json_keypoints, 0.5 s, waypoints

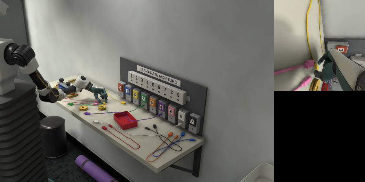R 494 -412 877, -33 -63 -71, 89 -46 0, 12, tips 15 28 124, 15 66 125, 7 44 75, -10 40 66, -21 39 59. Base. Camera -1218 -1361 1829, 85 34 -41, 38 -93 1
{"arm": {"points": [533.2, -337.3, 961.6, 479.8, -404.9, 876.6, 508.6, -419.8, 876.5], "thumb": [15.3, 27.5, 124.3], "index": [15.2, 66.3, 125.3], "middle": [6.6, 43.6, 74.5], "ring": [-9.7, 40.3, 65.9], "little": [-21.1, 39.2, 59.4]}, "base": [0.0, 0.0, 0.000]}

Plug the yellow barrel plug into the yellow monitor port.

{"arm": {"points": [533.2, -337.2, 957.9, 483.3, -406.6, 872.7, 505.4, -418.0, 872.7], "thumb": [14.8, 32.4, 124.3], "index": [15.1, 61.3, 125.3], "middle": [6.6, 43.8, 74.2], "ring": [-9.7, 40.3, 65.8], "little": [-21.5, 38.8, 59.0]}, "base": [0.0, 0.1, 0.000]}
